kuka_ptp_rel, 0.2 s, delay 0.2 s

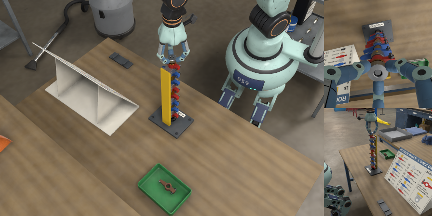R joints 29 4 92 5 74 -71, 386 -197 376, 0 0 -100, 75 66 0, 26, tips 0 -21 146, 18 10 146, -18 11 146. Torso joints 205. Base. Camera 1076 217 1171, -49 -33 -80, -53 85 -2

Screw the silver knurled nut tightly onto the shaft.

PTP_REL {A1 -0.05, A2 -0.15, A3 0.17, A4 -0.04, A5 -0.07, A6 23.75}
GRIP(10.8)
